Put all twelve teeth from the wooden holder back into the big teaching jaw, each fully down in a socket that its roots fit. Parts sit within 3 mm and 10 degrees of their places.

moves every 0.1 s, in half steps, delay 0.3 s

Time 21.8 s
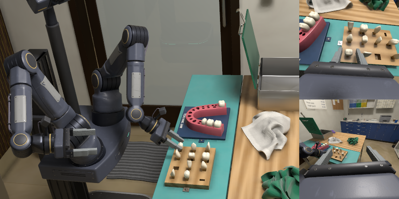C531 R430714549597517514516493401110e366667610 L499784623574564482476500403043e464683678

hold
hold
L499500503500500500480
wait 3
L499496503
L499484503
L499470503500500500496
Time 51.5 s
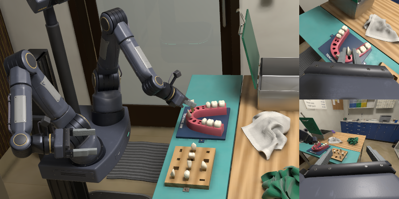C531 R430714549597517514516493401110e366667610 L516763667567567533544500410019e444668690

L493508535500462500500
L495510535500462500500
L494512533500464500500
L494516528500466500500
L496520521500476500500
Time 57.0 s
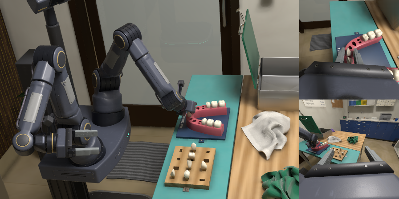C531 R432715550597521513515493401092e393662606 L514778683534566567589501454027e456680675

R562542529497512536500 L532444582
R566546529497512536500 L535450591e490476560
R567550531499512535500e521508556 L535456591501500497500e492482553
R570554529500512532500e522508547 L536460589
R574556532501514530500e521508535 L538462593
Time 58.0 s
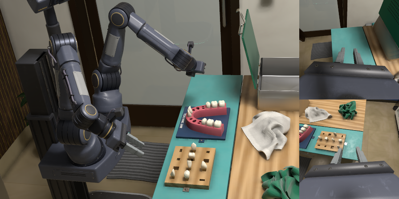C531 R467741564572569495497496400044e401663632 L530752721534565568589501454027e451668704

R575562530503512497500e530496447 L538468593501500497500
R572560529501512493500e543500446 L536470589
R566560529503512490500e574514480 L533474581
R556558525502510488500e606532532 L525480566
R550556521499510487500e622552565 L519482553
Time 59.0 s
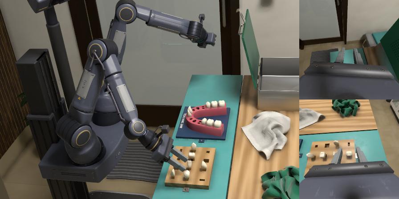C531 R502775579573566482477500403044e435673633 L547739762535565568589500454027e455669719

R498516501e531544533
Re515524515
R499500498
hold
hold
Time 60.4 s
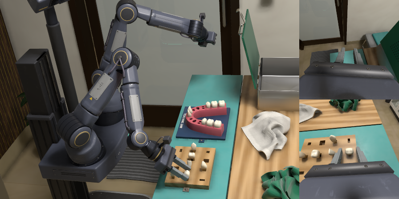C531 R503784579574564482476500403044e453692645 L548739763535564568589500454027e455669720

hold
hold
hold
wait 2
R497496499
R497482499
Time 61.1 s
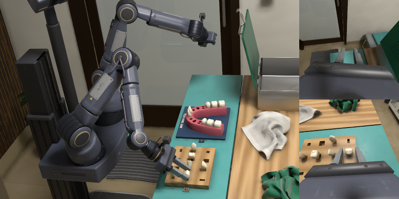C531 R503784579575564481475500403031e453692645 L548739763535564568589500454027e455669720

R498466501500500500496
R500444504500502500500
R501428513500504500500
R509430542500508500500
R518444575500510500500
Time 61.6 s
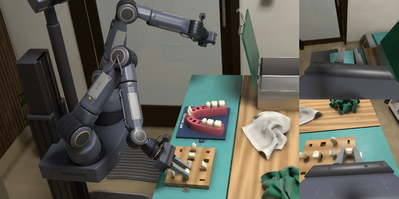C531 R503781579574564481475500403026e450689645 L548739763535564568589500454027e455669720

R523466599500512500500
R523486603500512500500
R525496604500510500500
R525498604500510500500
R524500605500510500500
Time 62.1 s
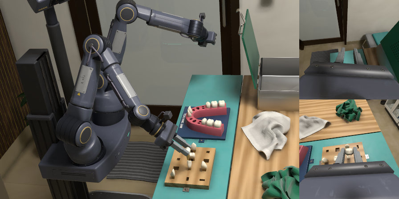C531 R506766593573564476468500405026e426677653 L548739763535564568589500454027e455669719

R524500607500510500500
R523500603500510500500
R524498607502512499500
R523500603502512499500
R525502602500510500500
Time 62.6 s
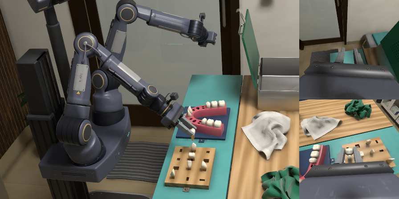C531 R513766622570564468459499409026e416678661 L548739763535564568589500454027e455669719

R522506595500508500500
R520512585500508500500
R514520559500506500500
R508526536
R502522516
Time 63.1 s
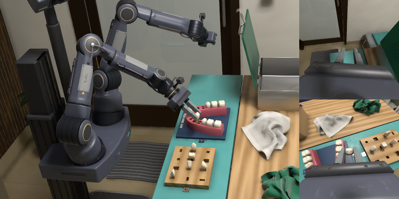C531 R520766650566564462450500413026e418682666 L548739763535564568589500454027e455669719

R500514504
hold
hold
R497498497500502500500
hold
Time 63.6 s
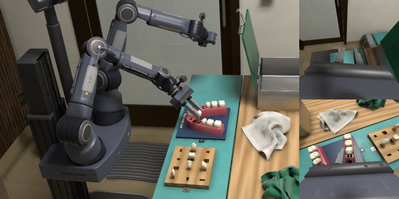C531 R522772660565564460448500415026e422688671 L548739763535564568589500454027e455669719

hold
R498498501496500502500
R496500502493500503500
R496506502494500502500
R497514499
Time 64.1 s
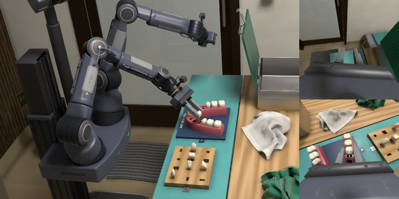C531 R522772660565564459447500415026e422689671 L548739763535564568589500454027e455669719

R497524499
R497528499
R497526499
R497522499
R497516499
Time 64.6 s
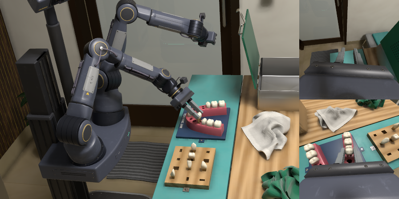C531 R522775660564564457447496415026e423691673 L548739763535564568589500454027e455669719

R497508499500500500510
R497504499500500500508
hold
hold
hold
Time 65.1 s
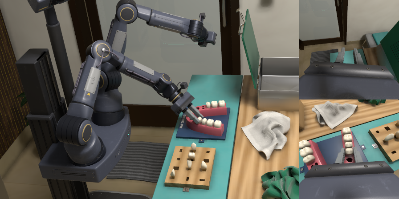C531 R522781660564564457447496415026e424695676 L548739763535564568589500454027e455669719

hold
hold
hold
hold
hold
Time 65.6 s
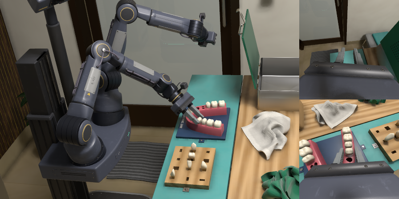C531 R522781660564564457447495415034e424695676 L548739763535564568589500454027e455669719

hold
hold
hold
R499484498
R498468496501500502500
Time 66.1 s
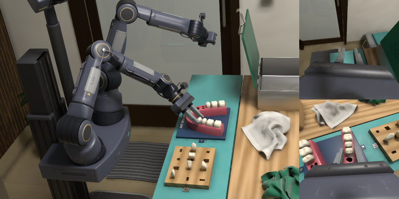C531 R522781660564564457447496415034e424695676 L548739763535564568589500454027e455669719

R495452489502498504500
R491444473505496507500
R484452444509492511500
R480470420511490515500
R477484406510490513500
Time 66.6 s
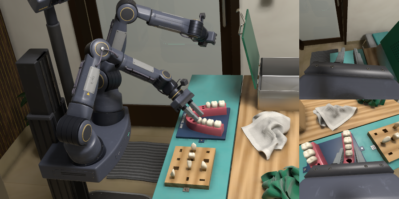C531 R522775659563565458448495415034e423690672 L548739763535564568589500454027e455669719

R476492404509490511500
R473496403506488510500
R473498398505488507500
R475500402503490501500
R476500404501490497500
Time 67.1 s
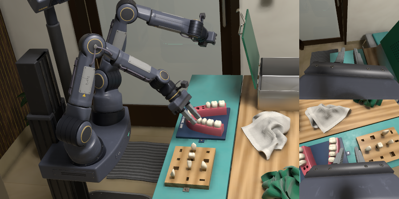C531 R517768639558575469456497410034e423674650 L548739763535564568589500454027e455669719

R473500403500488494500
R475502402498488490500
R476512404497488486500
R477524412498490484500e550538564
R483542438498490486500
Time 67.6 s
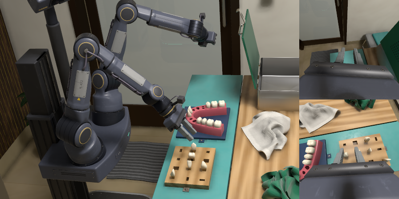C531 R511768612561576477466499406034e421667633 L548739763535564568589500454027e455669720

R490556461497492488500
R495556483497496493500
R498544494
R497528499
R498516501
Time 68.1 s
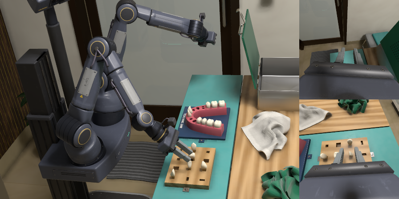C531 R506777593571568482475500403034e436678646 L548739763535564568589500454027e455669720

hold
hold
hold
hold
hold
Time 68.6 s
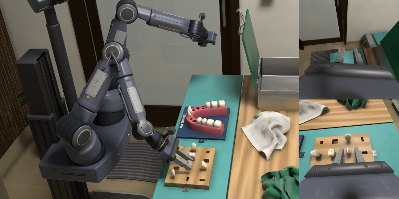C531 R506785592572567482476500403034e444687651 L548739763535564568589500454027e455669720

hold
R500498500502500499480
hold
hold
R497498499
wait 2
R497496499500500500496
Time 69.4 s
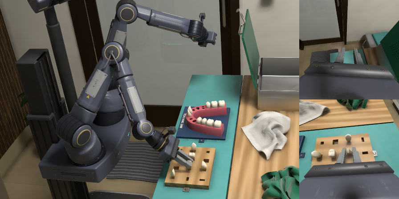C531 R507784592572567482476501403017e444686650 L548739763535564568589500454027e455669720

R497486499e490498508
R498470501e477490512
R499446503500496500500
R500428511500492500500
R503430540500484500500
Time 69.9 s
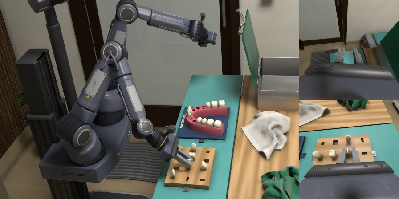C531 R506782592572567482476501403016e443686651 L548739763535564568589500454027e455669720

R508442572499476498500
R512462597499470498500
R513484605500470500500
R513494611500470500500
R513498611500472500500
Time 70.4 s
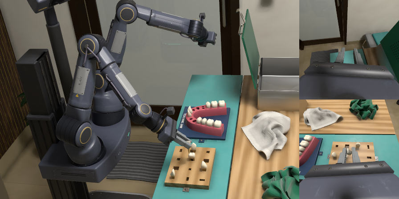C531 R508766604574566492490500401016e425672645 L548739763535564568589500454027e455669720

R512500609500472500500
R511500612502470499500
R511498612502470499500
R510498608500470500500e503502503
R511498610500470500500e507502501
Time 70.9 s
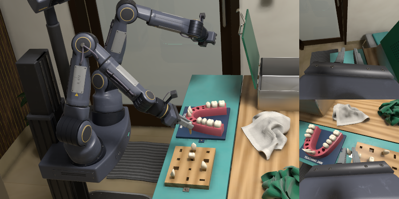C531 R512765634573567512517500401016e417672649 L548739763535564568589500454027e455669719

R512498608502472499500e512508508
R512500609502472499500e514516518
R512500608500470500500e512526540
R510506598500472500500e513532547
R508512583500478500500e513536547
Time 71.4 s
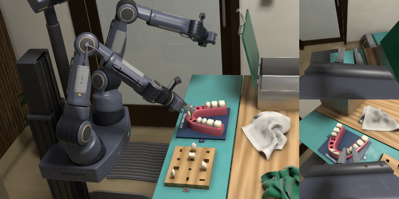C531 R515765664568567532542500409016e418673652 L548739763535564568589500454027e455669719

R505520559502486499500e511540547
R503524538502492499500e510534541
R501520517502496499500e510522524
R499514503500498500500
hold
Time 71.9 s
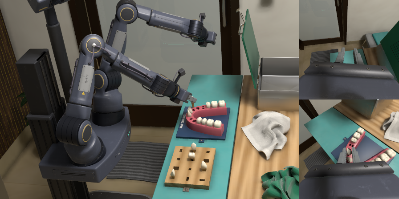C531 R518769686560567544559500420016e421682663 L548739763535564568589500454027e455669720

hold
R497498499
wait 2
R497504499
R498510501502502499500
R500516500
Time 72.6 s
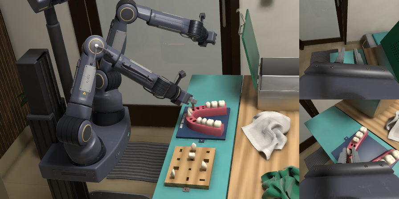C531 R518772687559567545560500420016e422685667 L548739763535564568589500454027e455669719

R499518498
R497522497
R497522499
R497520499
R497518499
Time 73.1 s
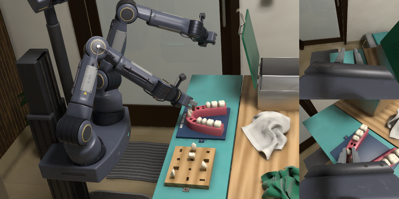C531 R518777687560566545560501420016e424688670 L548739763535564568589500454027e455669719

R497512499
R497508499500500500510
R497502499500500500508
R497502499
hold
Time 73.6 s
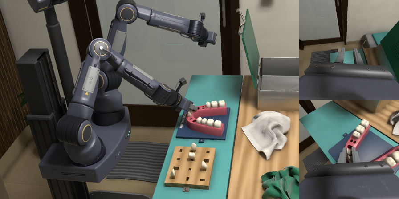C531 R518781687560566545560501420016e425691672 L548739763535564568589500454027e455669719

hold
hold
hold
hold
hold
